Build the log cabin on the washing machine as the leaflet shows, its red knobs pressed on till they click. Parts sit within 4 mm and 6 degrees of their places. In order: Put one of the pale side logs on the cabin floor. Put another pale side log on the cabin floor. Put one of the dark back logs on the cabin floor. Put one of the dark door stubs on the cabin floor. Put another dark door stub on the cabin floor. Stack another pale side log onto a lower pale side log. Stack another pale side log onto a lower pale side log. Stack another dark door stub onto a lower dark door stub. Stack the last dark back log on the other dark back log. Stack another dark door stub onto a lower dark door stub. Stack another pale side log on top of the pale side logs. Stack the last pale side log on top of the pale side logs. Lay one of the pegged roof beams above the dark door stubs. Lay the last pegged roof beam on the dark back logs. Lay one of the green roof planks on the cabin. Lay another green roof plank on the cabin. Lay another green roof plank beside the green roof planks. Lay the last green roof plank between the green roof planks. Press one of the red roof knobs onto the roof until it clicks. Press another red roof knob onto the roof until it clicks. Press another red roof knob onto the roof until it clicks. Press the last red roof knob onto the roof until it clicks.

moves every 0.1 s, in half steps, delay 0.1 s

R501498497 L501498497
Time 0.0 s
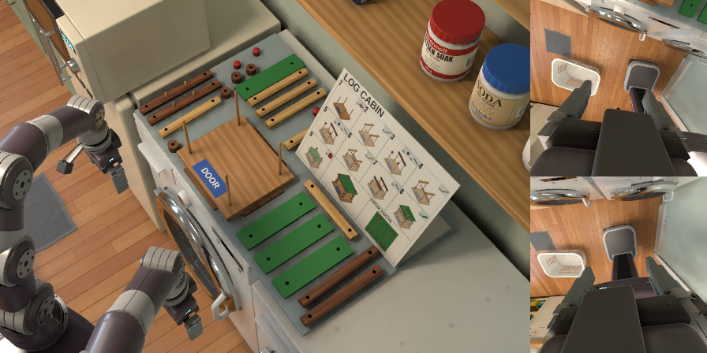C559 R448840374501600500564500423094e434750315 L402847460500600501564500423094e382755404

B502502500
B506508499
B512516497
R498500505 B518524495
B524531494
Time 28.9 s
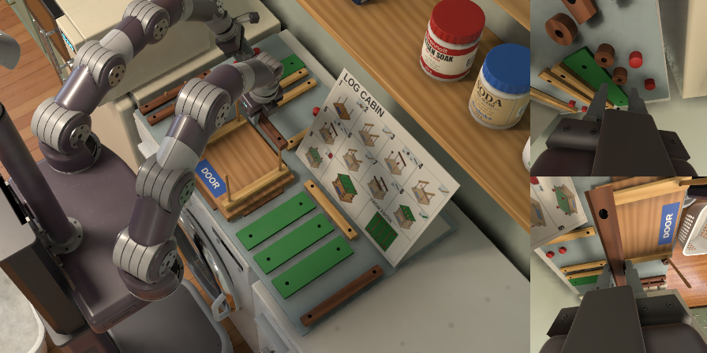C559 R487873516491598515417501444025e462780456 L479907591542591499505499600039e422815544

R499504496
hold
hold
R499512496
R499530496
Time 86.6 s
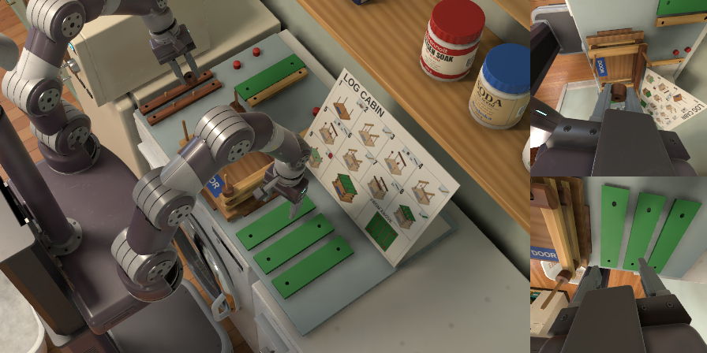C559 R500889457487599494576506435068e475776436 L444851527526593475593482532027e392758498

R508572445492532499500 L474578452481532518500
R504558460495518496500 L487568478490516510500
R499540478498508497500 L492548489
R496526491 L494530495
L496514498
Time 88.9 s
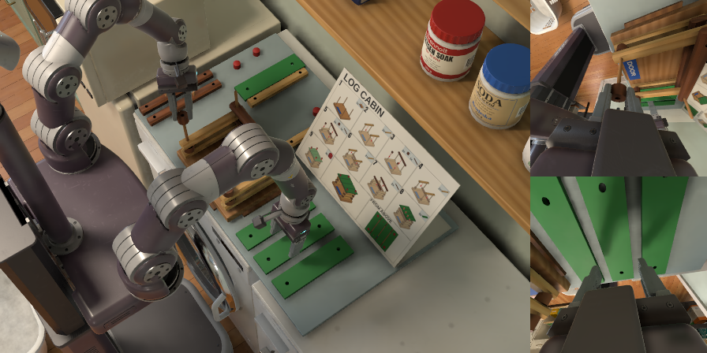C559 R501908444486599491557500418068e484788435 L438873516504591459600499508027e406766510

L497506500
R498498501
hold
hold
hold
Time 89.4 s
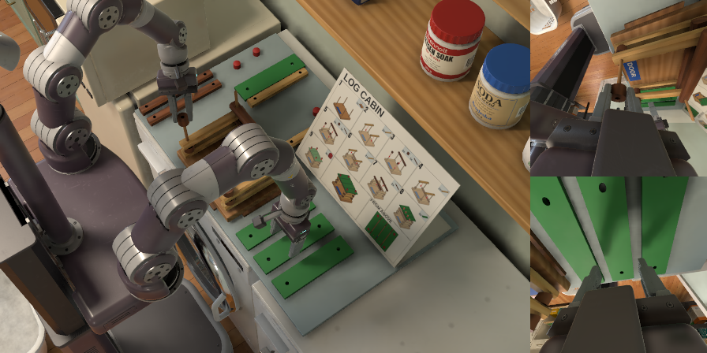C559 R501908444486599491557500418068e484788435 L438874516504591459600499508027e407767510

L497514500
L500530500
L500548500
L499558498
L497558500
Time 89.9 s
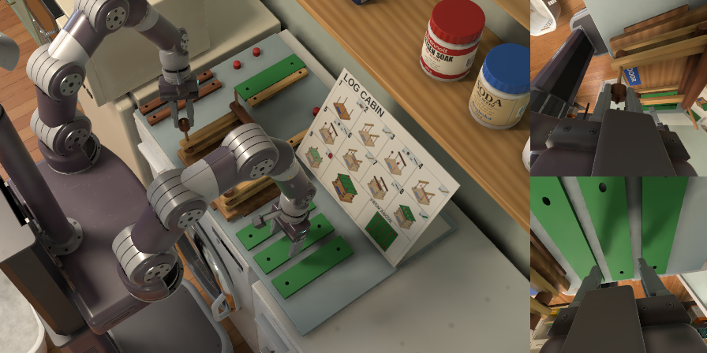C559 R501908444486599491557500418068e484788435 L438881516504591459600499508027e409770513

L497550500
L497538500
L499528498
L499520498
L499514498500500500513
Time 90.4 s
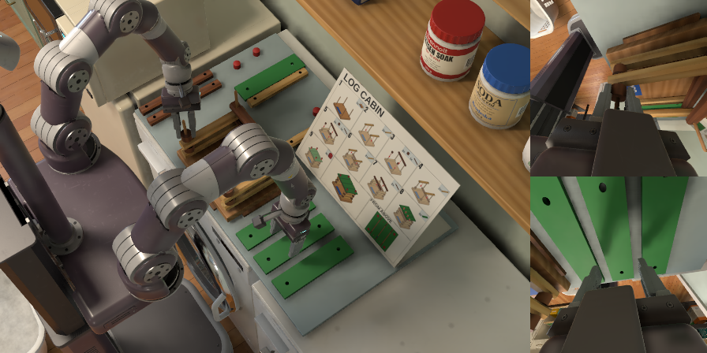C559 R501908444486599491557500418068e484788435 L438893516504591459600499508027e414778518

hold
hold
hold
hold
hold
L497482500
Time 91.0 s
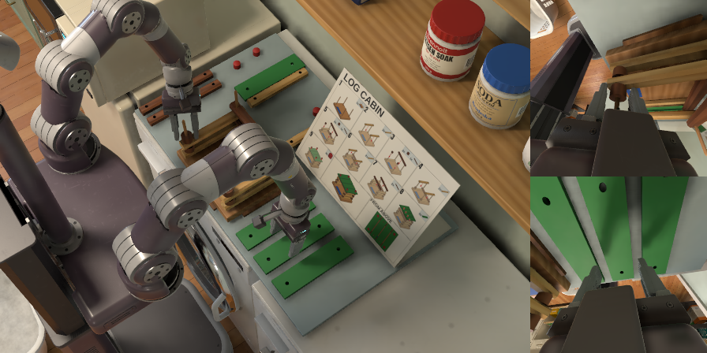C559 R501908444486599491557500418068e484788435 L438894516504591459600499508040e415780519

L498460501
L500432500502500499500
L500414500502502499500
L502410510505508497500
L508422526508514494500
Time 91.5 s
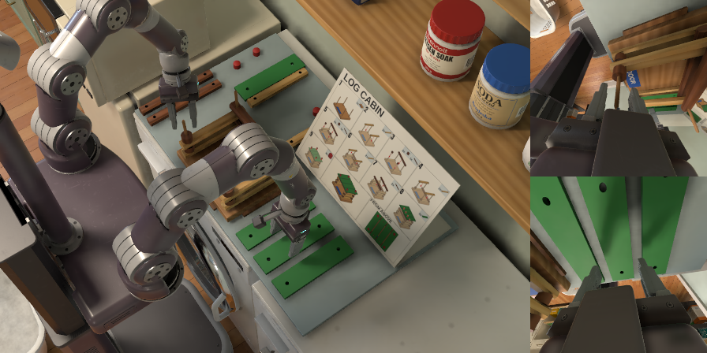C559 R501908444486599491557500418068e484788435 L438879517504591460600498507040e410771514

L520458552511522492500
L530496577514530488497
L542528598520538486500
L553544607525542483497
L563550603526544484500
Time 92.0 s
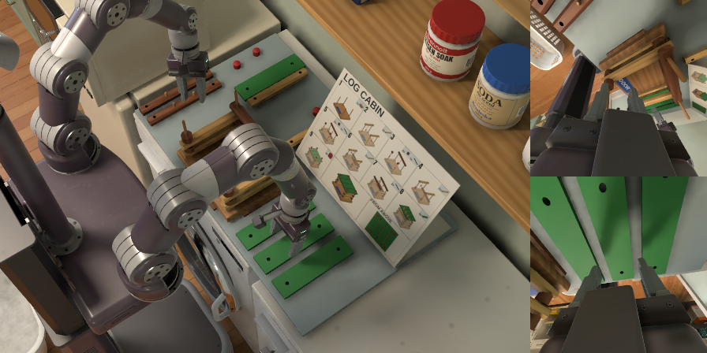C559 R501908445486599491557500418068e484788435 L446875535504596471598490481035e409770515

L571550597527546486500
L581552587528546488500
L590552579529548489500
L597552568529548489500
L603552559529546492500
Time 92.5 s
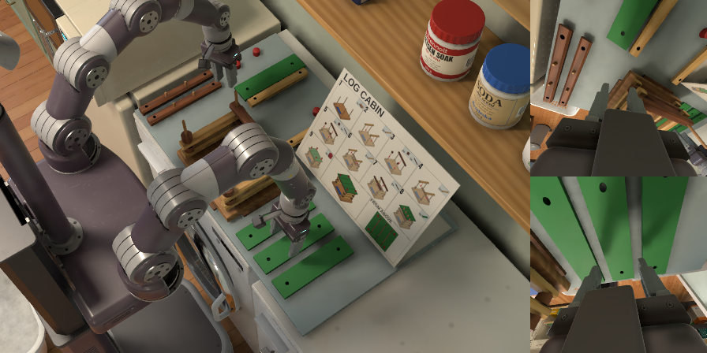C559 R501908445487599491557500418068e484788435 L466888558506599490580489440035e422786525

L605552548525540494500
L600550537522534497500
L582544526515524497500
L560538516510514498500
L533532509
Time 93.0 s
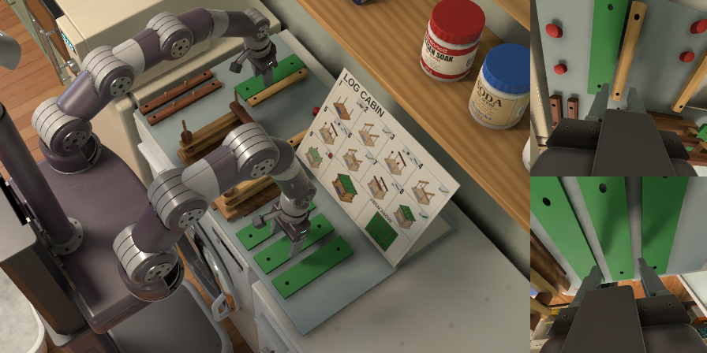C559 R501908445486599491557500418068e484788435 L490901569508600505559499419035e437810527

L511526502503504498500
L500516500
hold
hold
hold
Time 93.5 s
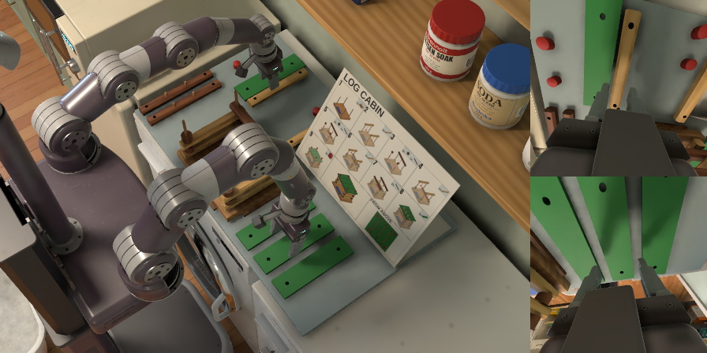C559 R501908444486599491557500418068e484788435 L493905570509599507556501417035e439818528

L498514497
L494530495
L494540495
L496536498
L499528498
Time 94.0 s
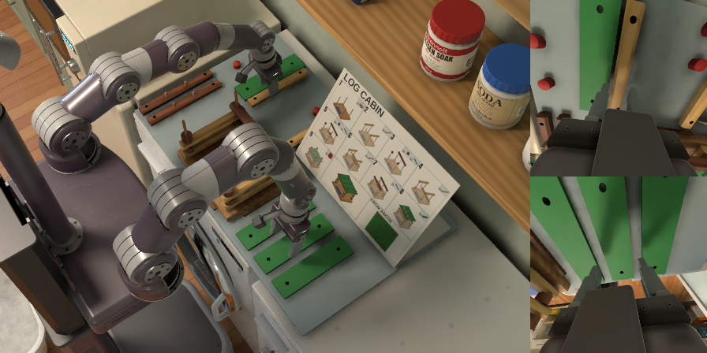C559 R501908444486599491557500418068e484788435 L493912569509599507556501417035e439821528

L499520498
hold
L499502498
hold
L496498498500500500465
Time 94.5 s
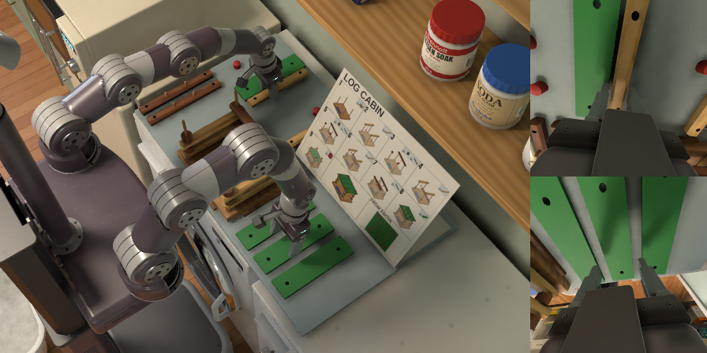C559 R501908444486599491557500418068e484788435 L493916569509599507557501417035e440826528

hold
L497498500
hold
hold
hold
L498480497
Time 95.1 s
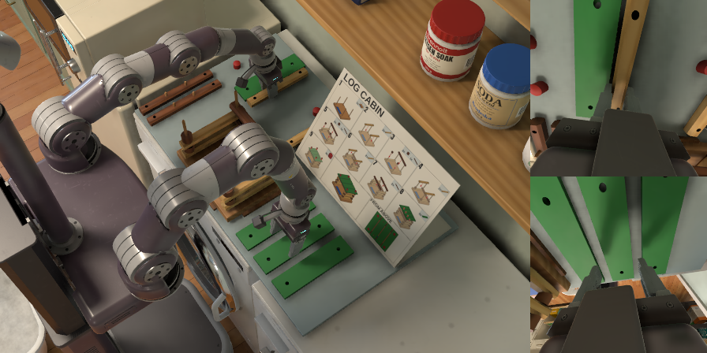C559 R501908444486599491557500418068e484788435 L493916570509599507556501417025e440826528

L497458495
L491426491
L484402484
L472386471
L461382459
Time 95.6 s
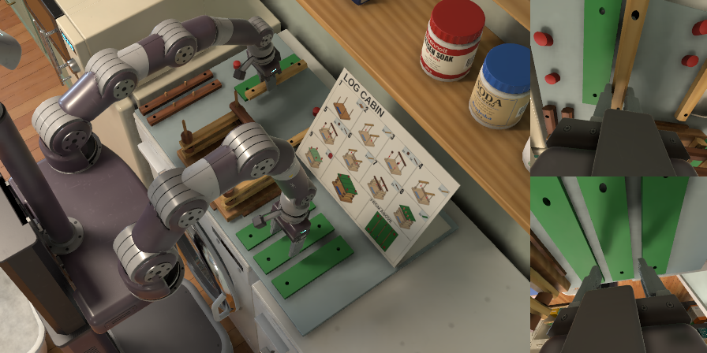C559 R501908445486599491557500418068e484788435 L491903568509599507557501418025e438812527

L453382450
L446386445
L443392440
L441396437
L436400433
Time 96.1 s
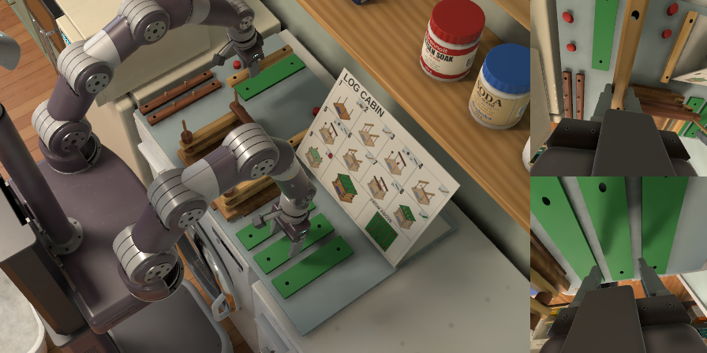C559 R501908444486599491557500418068e484788435 L480874555510599507557501418025e426781516

L430406429
L427414424
L424426419
L424456419
L428488426
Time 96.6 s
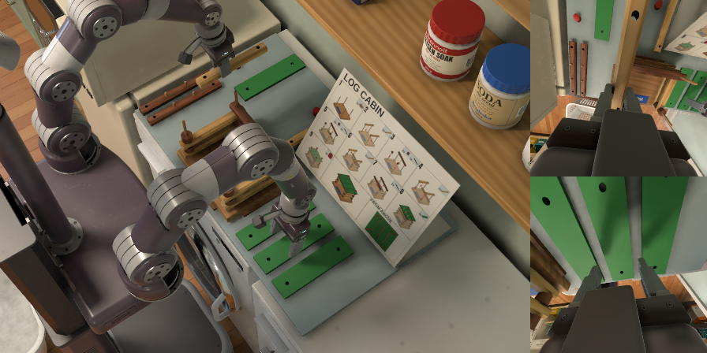C559 R501908444486599491557500418068e484788435 L462851537510599508557501417025e406760499

L441534441
L458570458
L477580477
L490570490
L495550496
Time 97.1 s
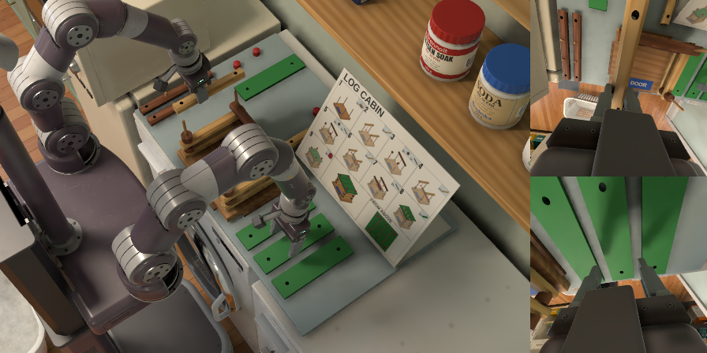C559 R501908444486599491557500418068e484788435 L450861524509599507556501417025e400759494

L496530498
L496512498
hold
hold
hold
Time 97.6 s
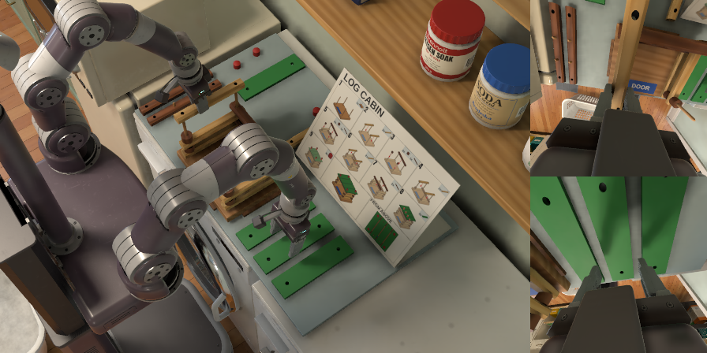C559 R501908444486599491557500418068e484788435 L449869523509599507556500417025e404761496

L497500500
L496504498
L496508498
L496508498
L496508498
L497508500
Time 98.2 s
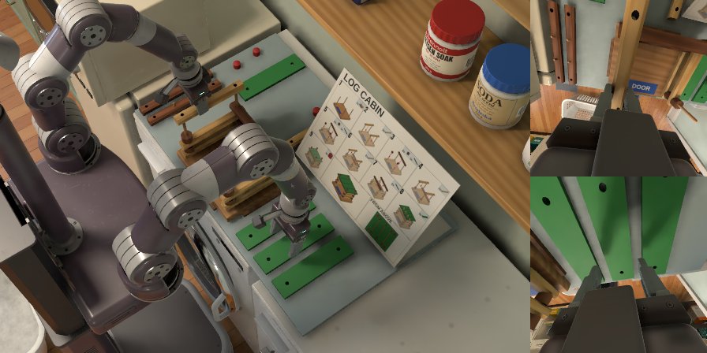C559 R501908444486599491557500418068e484788435 L449871523509599507556500417025e404762496

L499508498
L499506498
L499504498
hold
hold
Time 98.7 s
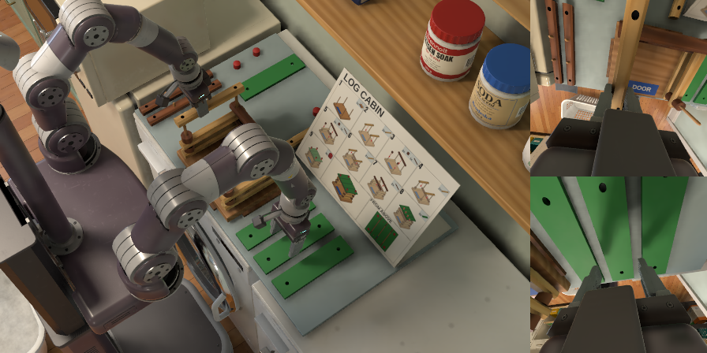C559 R501908444486599491557500418068e484788435 L449873523509599507556500417025e405763497

hold
L497514500
L497530500
L497544500
L499548498
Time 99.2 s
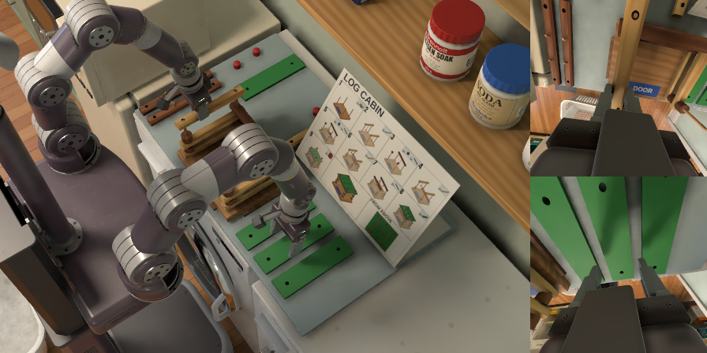C559 R501908444486599491557500418068e484788435 L449877523509599506556500417025e407764498

L499544498
L497532500
L497522500
L497516500502500499510
hold
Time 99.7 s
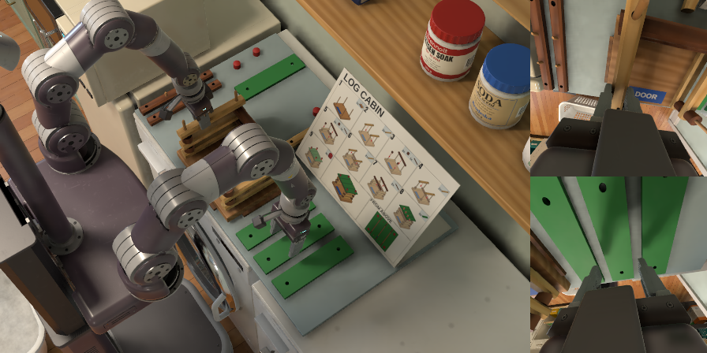C559 R501908444486599491557500418068e484788435 L449887523509599507557500417025e413770501

hold
hold
hold
L499500498
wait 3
L497482500
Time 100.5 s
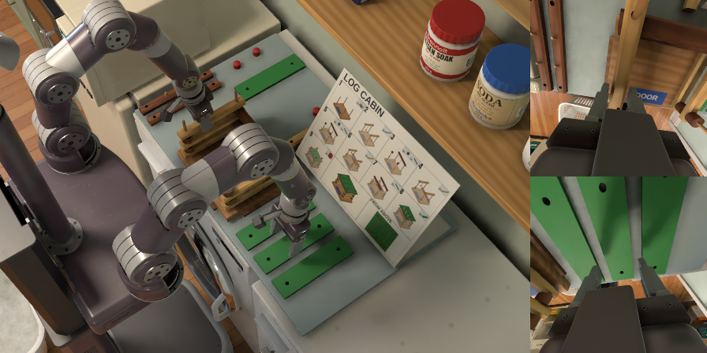C559 R501908444486599491557500418068e484788435 L449888523509599507556501417035e414771501

L499468498
L506460498
L516464498498500501500
L546468499
L579472501498500504500
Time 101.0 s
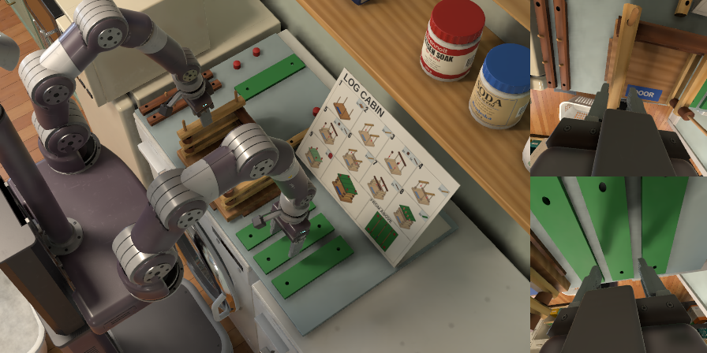C559 R501908444486599491557500418068e484788435 L450881523509599507557501418035e411767499

L602484499496500505500
L614496498496500505497
L616516499495500503500
L614534498497500502500
L604556498497502502500
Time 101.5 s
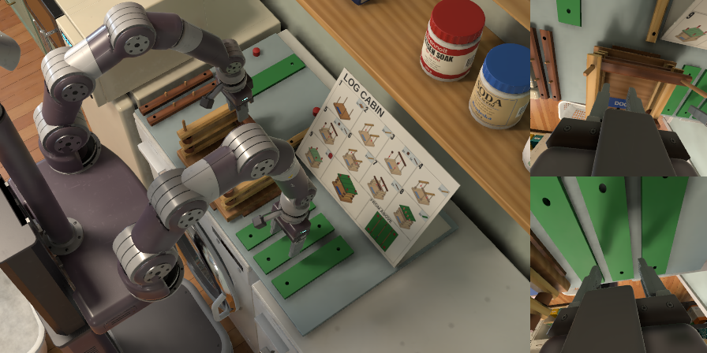C559 R501908444487599491557500418068e484788435 L476878523504600504557501418032e426775501

L594572498497502502500
L578584499498500501500
L565588498500500500500
L549578500499500498500
L532562500499500498500
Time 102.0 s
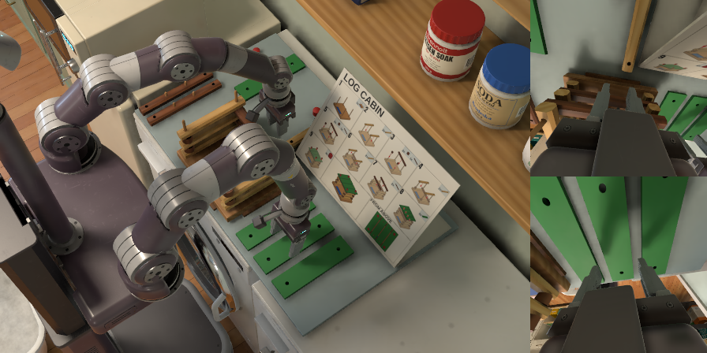C559 R501908444487599491557500418068e484788435 L498895523500600501556501417032e445801503

L514542500
L503530500
L498514501
hold
hold
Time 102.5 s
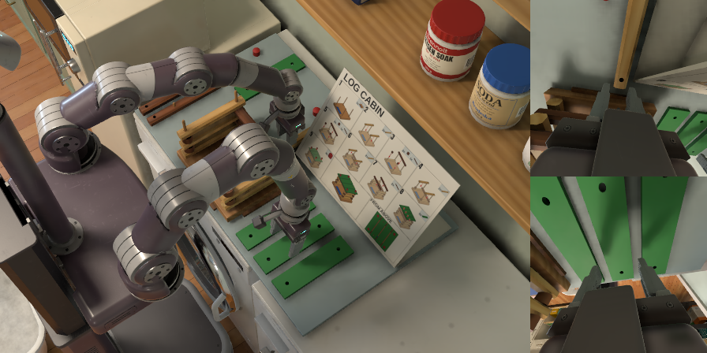C559 R501908444486599491557500418068e484788435 L504908523500600501556501417032e449812504

hold
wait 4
L498514501
L500530500500498500500
L499538498
L499534498
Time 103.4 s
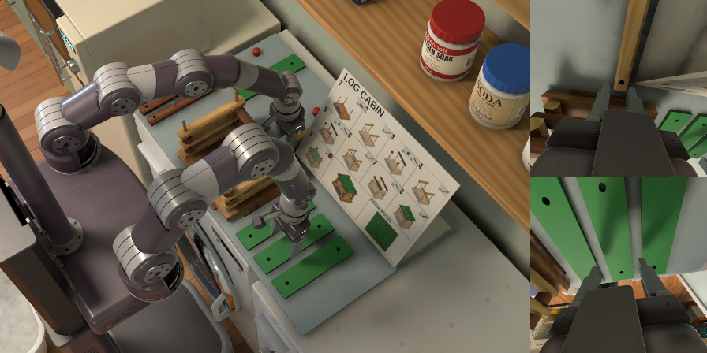C559 R501908444486599491557500418068e484788435 L505911523500600501557501418032e450815504

L499528498
L497520500
hold
L497502500
hold
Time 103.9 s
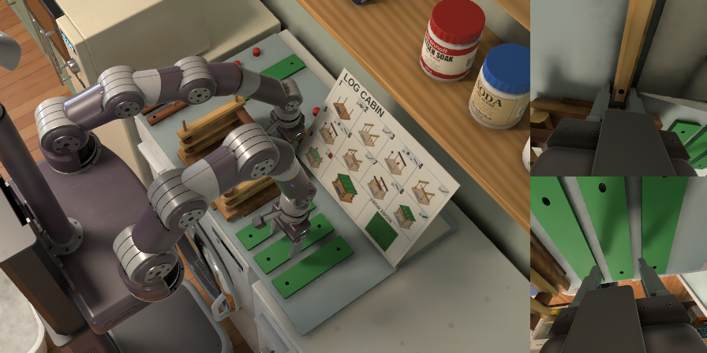C559 R501908444486599491557500418068e484788435 L505918523500600501557501418032e451821504

L497498500500500500468
hold
hold
hold
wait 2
L497480500
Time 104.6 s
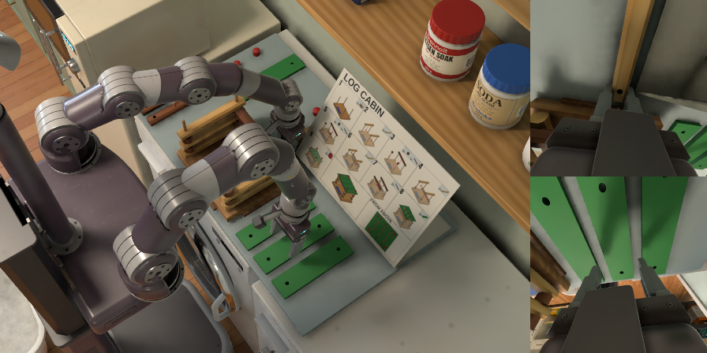C559 R501908444486599491557500418068e484788435 L505918523500600501557501418025e451821504

L499458498
L500428500501500494500
L500404500503500490500
L500382500505500487500
L500370497506500481500
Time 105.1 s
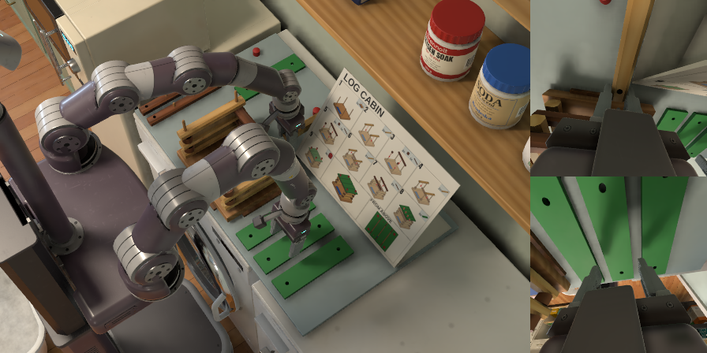C559 R501908444486599491557500418068e484788435 L505905523504600502557499418025e448809504

L500366497507500475500
L500364497509500474500
L500364497507500475500
L500364497507500478500
L500366497506500481500
